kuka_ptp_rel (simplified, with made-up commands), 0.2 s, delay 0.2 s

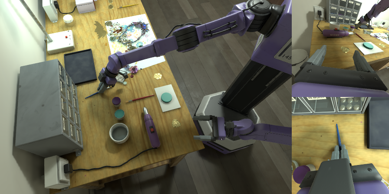R joints 88 38 -40 43 -97 39 102, 509 -776 18, 51 -33 -80, -54 -84 0, 9. L joints 58 5 78 76 124 -16 -52, 474 -248 51, 38 -90 -21, -92 -38 0, 84. Torso joints 714. Camera 823 -310 858, -41 -24 -88, -49 87 -1

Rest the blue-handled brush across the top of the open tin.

R: PTP_REL {A1 6.09, A2 -2.09, A3 -2.77, A4 5.90, A5 -0.74, A6 0.60, A7 -1.73}
R: GRIP(0.0)
L: PTP_REL {A1 -0.02, A2 0.10, A3 0.03, A4 0.13, A5 -0.05, A6 -0.02, A7 0.02}
